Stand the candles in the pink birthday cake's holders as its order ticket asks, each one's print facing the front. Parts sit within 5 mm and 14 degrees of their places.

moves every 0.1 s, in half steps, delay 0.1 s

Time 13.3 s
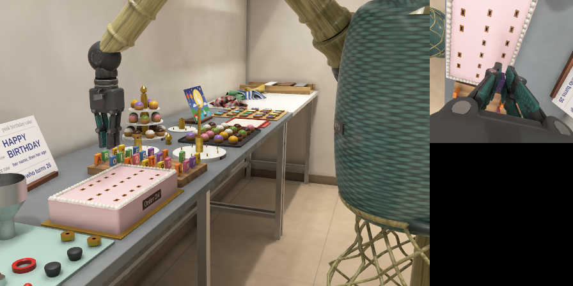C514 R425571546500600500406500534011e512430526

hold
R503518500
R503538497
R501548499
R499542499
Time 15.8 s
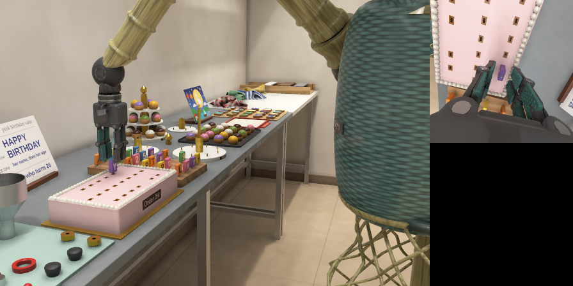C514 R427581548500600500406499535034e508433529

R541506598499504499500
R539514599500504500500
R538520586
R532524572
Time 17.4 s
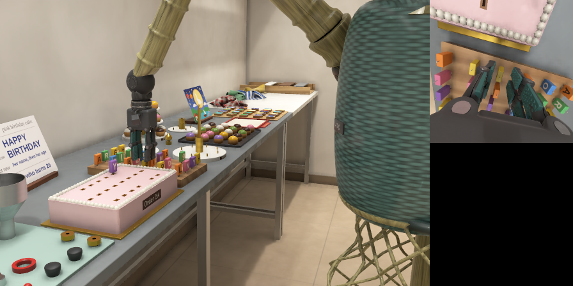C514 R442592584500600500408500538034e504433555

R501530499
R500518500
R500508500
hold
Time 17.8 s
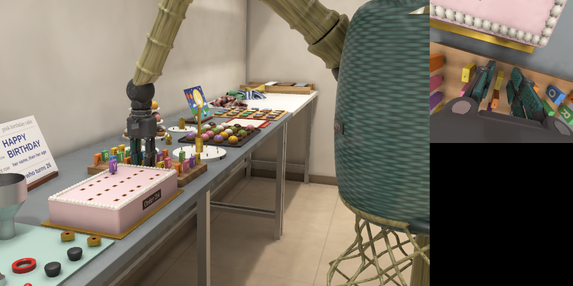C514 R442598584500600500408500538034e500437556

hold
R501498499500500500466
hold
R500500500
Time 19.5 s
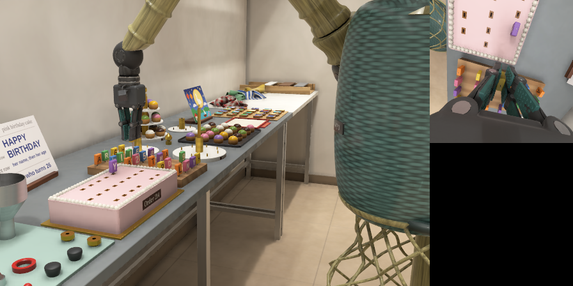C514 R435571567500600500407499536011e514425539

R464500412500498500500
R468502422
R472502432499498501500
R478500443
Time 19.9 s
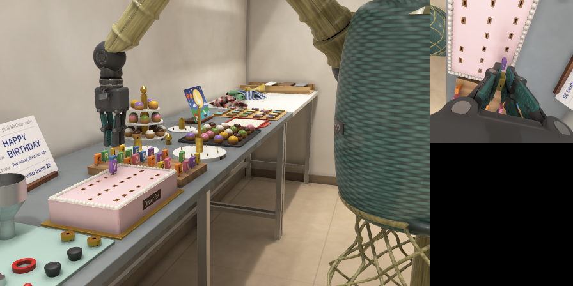C514 R427571548500600501406500535011e512429526

R483500457
R489500472
R493500482
R496500490
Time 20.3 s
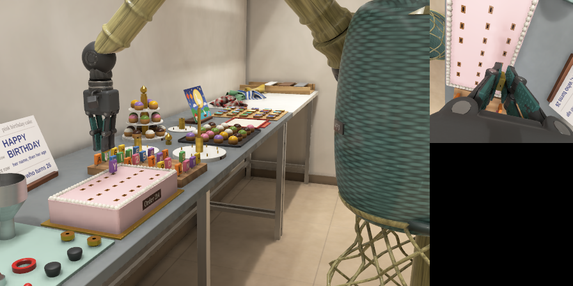C514 R424571539500600500406500534011e512432521

hold
hold
hold
hold
R500516500
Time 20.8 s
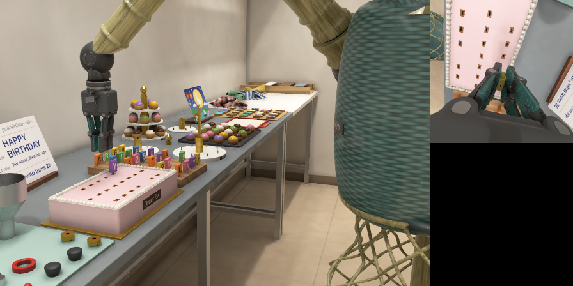C514 R423571537500600500406500534011e512432521

R500534500
R500542500
R500540500
R501534501
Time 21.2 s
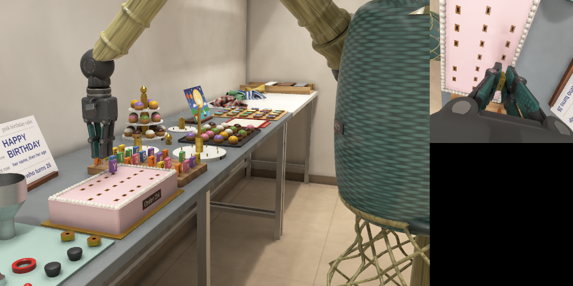C514 R423577537500600500406500534011e509435521

R501526504
R501526504
R501526501
R500524500
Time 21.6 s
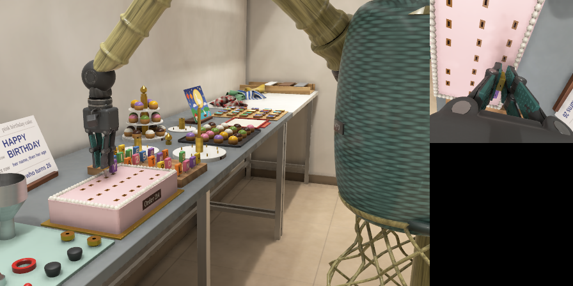C514 R423583538500600500406500534011e505438522

R500520500
R500512500
hold
hold
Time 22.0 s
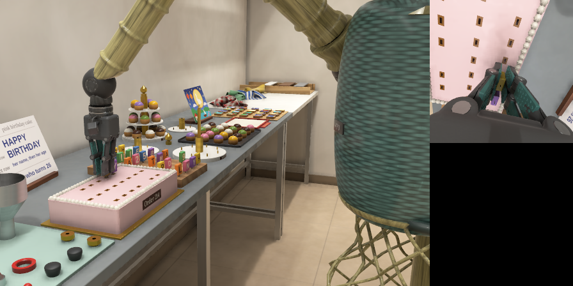C514 R423588538500600500406500534011e503440522

R500500500500500500523
hold
hold
hold
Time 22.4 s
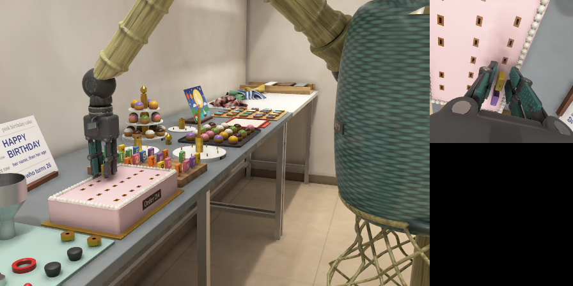C514 R423588538500600500406500534034e503441522

R501496499
R501486499
R501472501
R511454514e523468514
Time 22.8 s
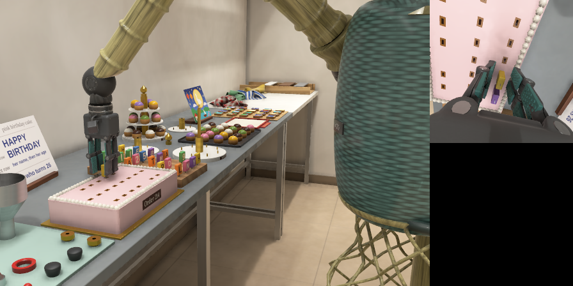C514 R423586538500600500406500534035e504440522

R525446528500502500500
R545460551
R562486571499502499500
R566502581499504499500
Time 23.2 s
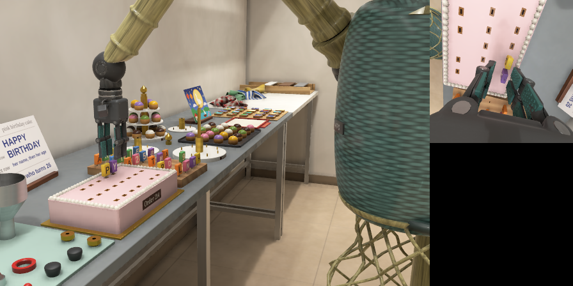C514 R430578546499600500406499535035e510432526

R566506584
R567506582501502499500
R567510577501502499500
R560518570
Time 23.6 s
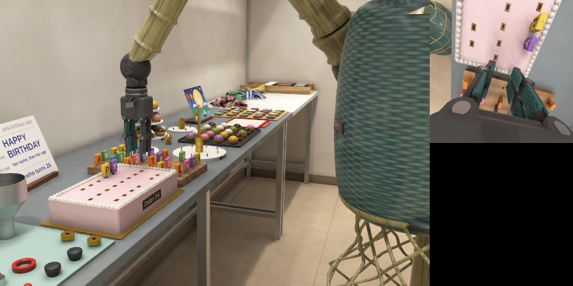C514 R444579564500600500407500537035e514425538

R551526562500502500500
R538530547
R528530534
R518524521501500499500
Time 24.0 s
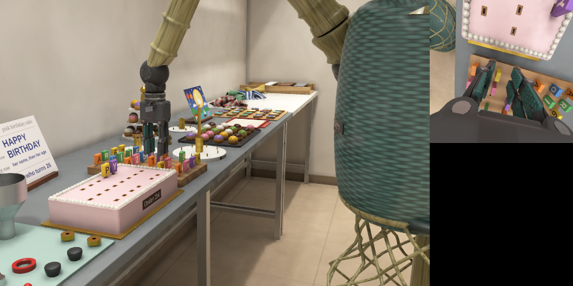C514 R454584576499600499407500538035e514423550

R511518511
hold
R501502499
hold
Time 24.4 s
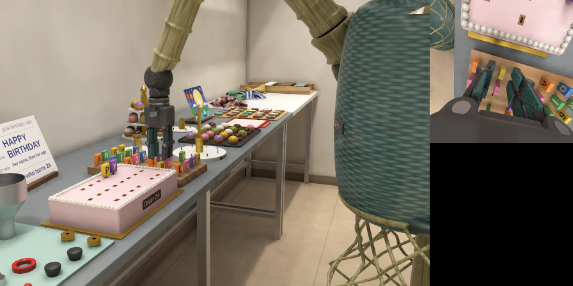C514 R456588578500600500407500538035e512425553

hold
R500516500
R500530500
R499540499
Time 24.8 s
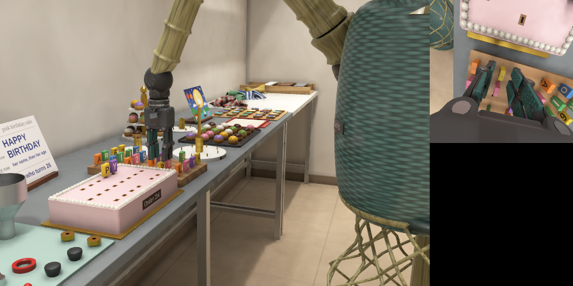C514 R456590578500600500407500538035e511425553

R499540499
R501530499
R500520500
R500508500
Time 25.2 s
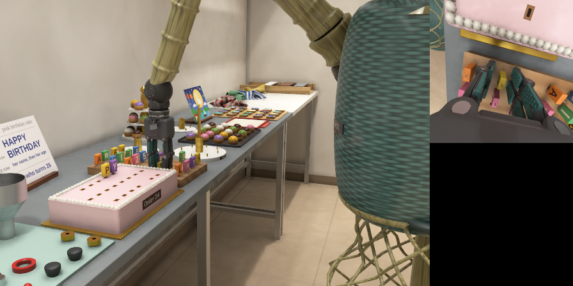C514 R456597578500600500407500538035e506431555

hold
hold
R501500499500500500466
hold
hold
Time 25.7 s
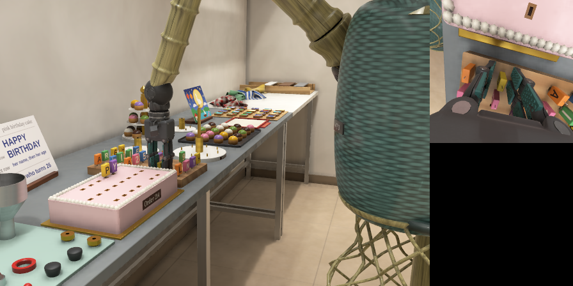C514 R456598578500600500407500538031e506431556

hold
hold
hold
R500490500
R500474500
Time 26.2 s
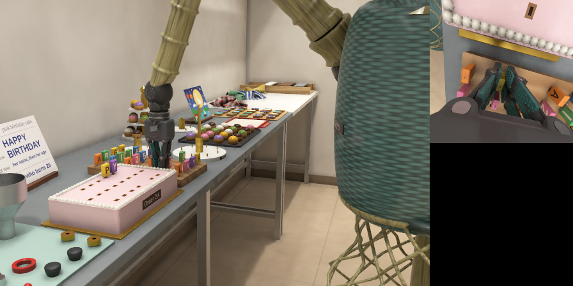C514 R456598578500600500407500538011e505431556

R500446497
R499418496500498500500
R492404483e560448466
R476404465e554456452
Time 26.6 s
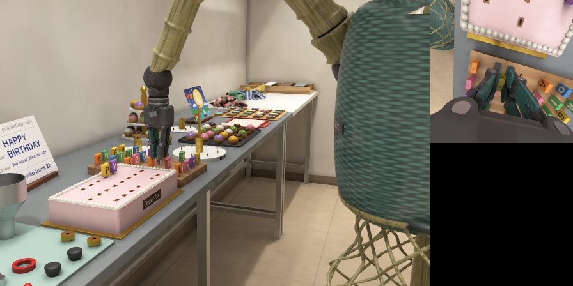C514 R456587578500600500407500537011e512425553

R458424443501498499500e534478438
R442454422e509500432
R434482411500498500500e490518433
R431496408
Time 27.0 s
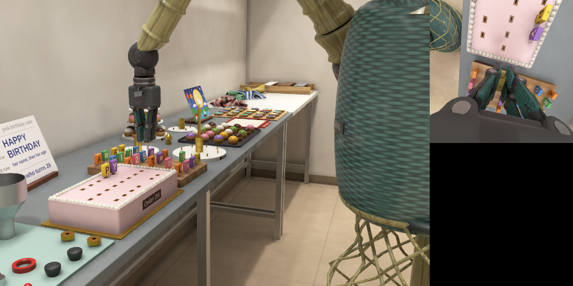C514 R446571564500600501407500536011e520419540

R433500409499498501500
R434500411499498501500
R437502413
R442502422500498500500e480530463
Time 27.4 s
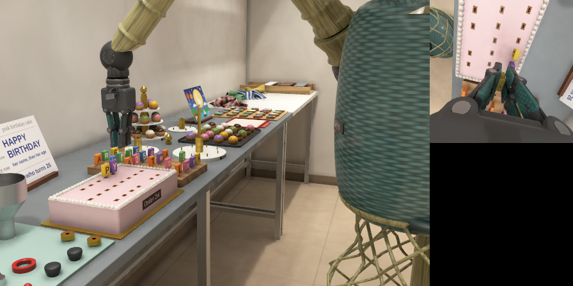C514 R432571544500600500406500535011e516426527

R454502436e482522490
R462500450499498501500e486514503
R472500463e489512500
R483500474
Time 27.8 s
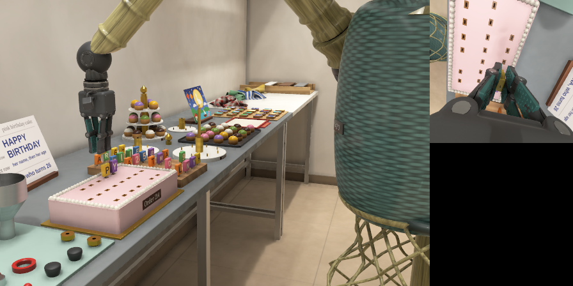C514 R422571531500600500406500534011e512432522

R490500484
hold
hold
hold
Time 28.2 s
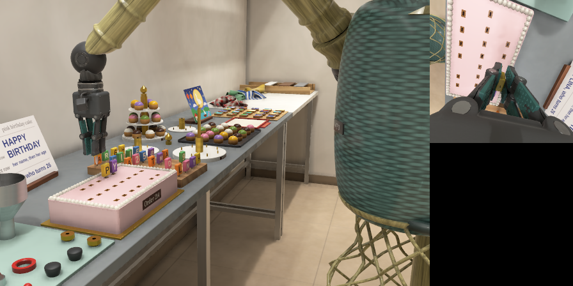C514 R420571529500600500406500534011e511433521

hold
R499518499
R500536500
R500544500
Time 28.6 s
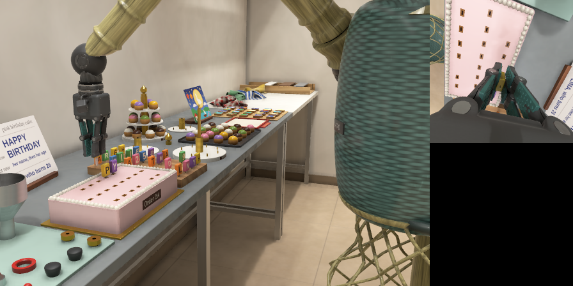C514 R420574529500600500406500534011e510434521

R499540501
R501532501
R503528503
R501526504
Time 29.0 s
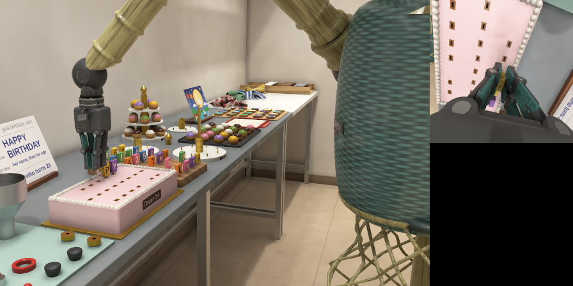C514 R420581529500600500406500534011e506438521

R500524503
R500522500
R500520500501500501500
R500512500
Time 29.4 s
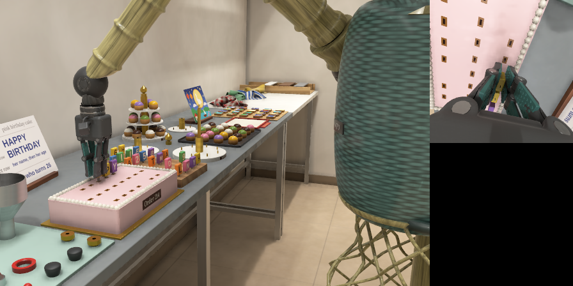C514 R420587529500600500406500534011e503441521

R500504500
hold
hold
hold
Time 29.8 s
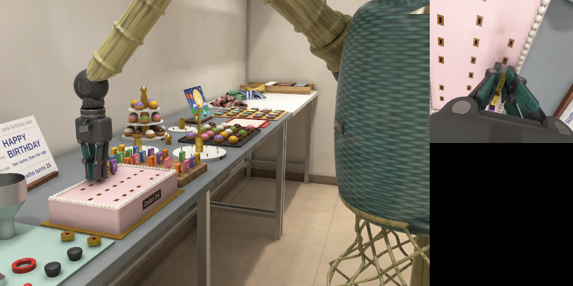C514 R420589529500600500406500534011e503442521

R500498500500500500523
hold
hold
R501500499
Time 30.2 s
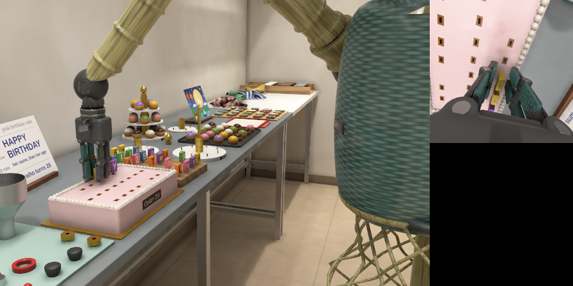C514 R420588530500600500406500534034e503442521

R501498499
R501488499
R500472503
R496454516
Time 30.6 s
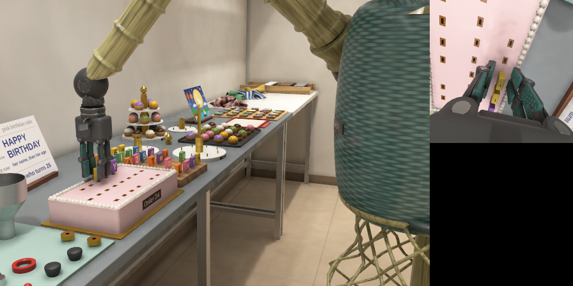C514 R420588529500600500406500534035e503441521

R491444534500502500500
R483458565
R474482588500502500500
R470500600
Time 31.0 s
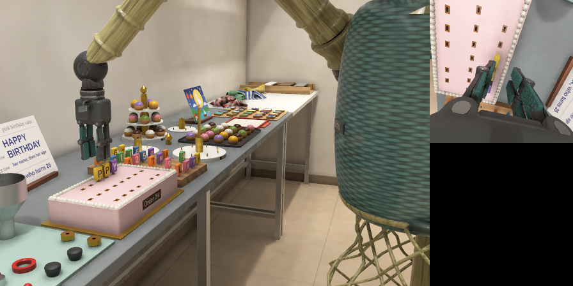C514 R418577537499600500406499535035e506436525

R470504603500502500500
R470502600500502500500
R471502599500502500500e474518571
R471504602e476520569
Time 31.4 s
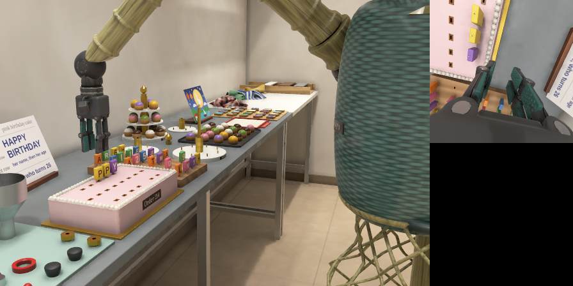C514 R411578561500600500407500536035e500439539

R470504603501502501500e477522565
R471506602501504501500e477526562
R471508596e477530562
R474516588
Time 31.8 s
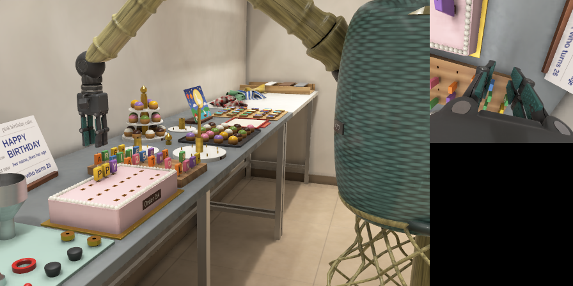C514 R404579583500600500407500538035e495444554

R477522576
R483528559
R488528542
R491524525
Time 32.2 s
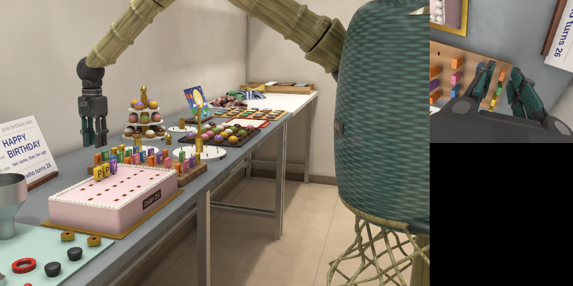C514 R400584599500600500407500538035e491451565

R494516514
R499508504
hold
hold
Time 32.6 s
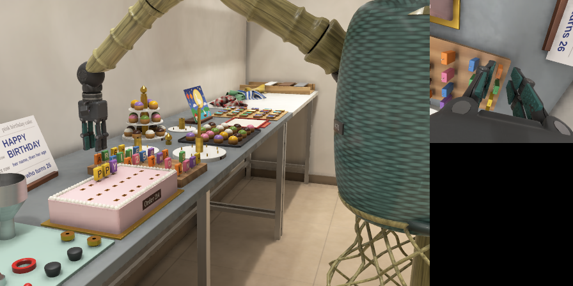C514 R399588602500600500407500538035e489455568

R501498499
R500502500
R501514499
R501530499
R501540499
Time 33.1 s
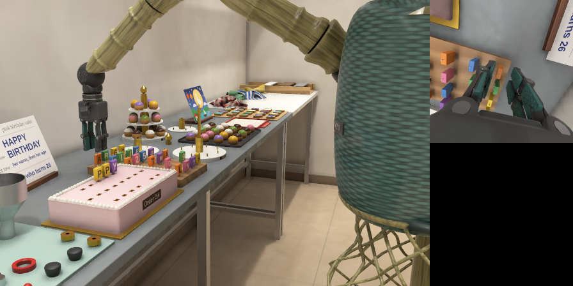C514 R399589602499600500407499538035e488455568

R499540499
R500530500
R501520499
R501508499500500500500
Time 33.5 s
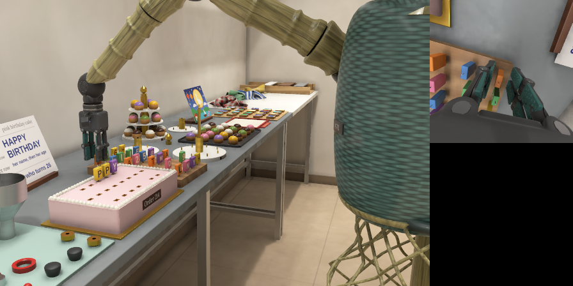C514 R399597602500600500407500538035e486460569

hold
hold
R499498499500500500466
hold
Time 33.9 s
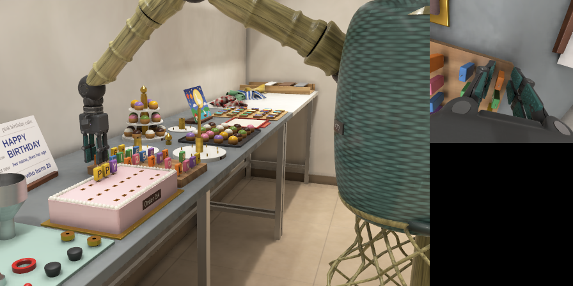C514 R399598602500600500407500538035e485461569

hold
R501500499
R501498499
R501484499
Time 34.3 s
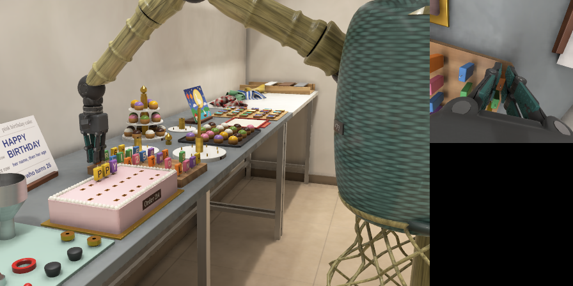C514 R399598602500600500407500538011e485461569

R501462499
R503432497500498500500
R504410493
R507402473
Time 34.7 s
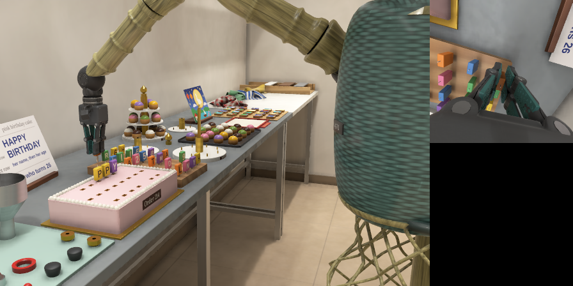C514 R399588601499600500407500537011e488456568

R512410449
R517436421501498499500
R523464401
R525486394e523468438
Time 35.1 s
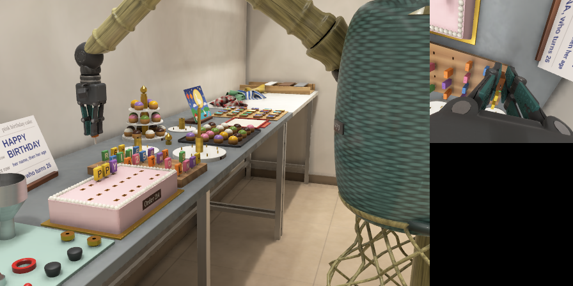C514 R401572591499600500407499537011e495444559

R525496391
R525502391499498499500
R523502390
R525500388
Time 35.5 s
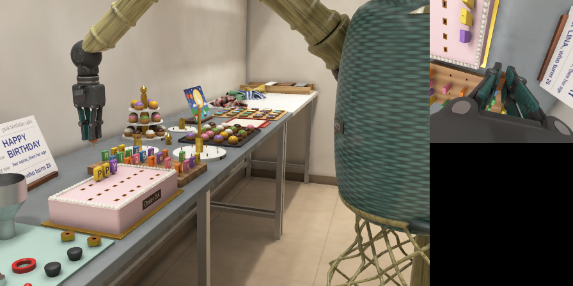C514 R407571565500600500407500536011e500438545

R526500390499498501500
R526500393
R523500395
R520502404
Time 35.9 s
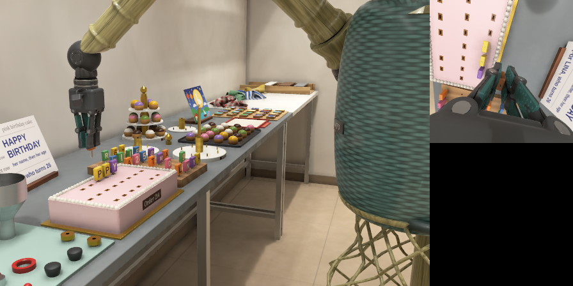C514 R413571542499600500406499535011e505436530

R517502418499498499500e516496470
R514500435e511492494
R512498449e508494497
R509500463500500500500e506496497
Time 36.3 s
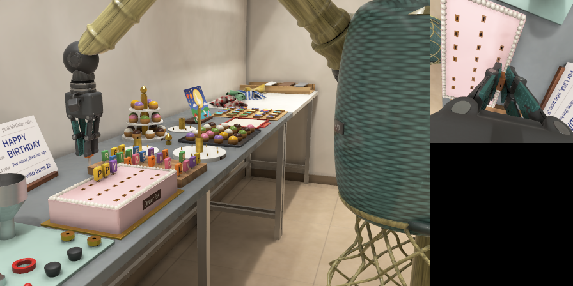C514 R416571526500600500406500534011e508435522

R506500475e503496503
R503500489
hold
R500500500
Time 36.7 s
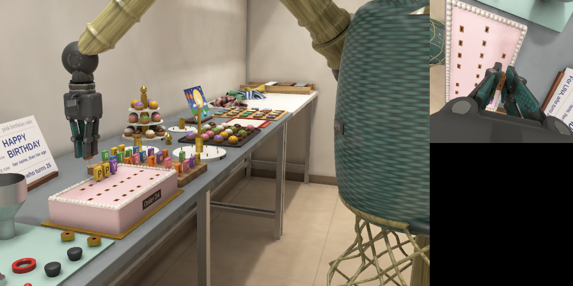C514 R417571520500600500406500534011e509434521

hold
hold
hold
R500516500
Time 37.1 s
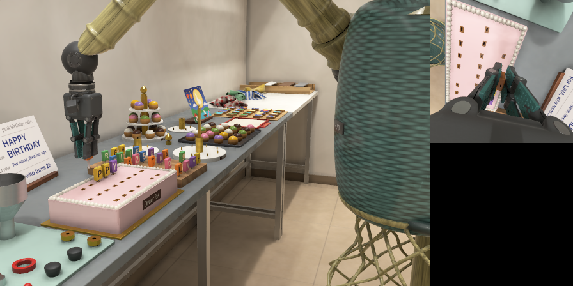C514 R417571520500600500406500534011e509434521

R499534499
R499542499
R499538499
R501532501
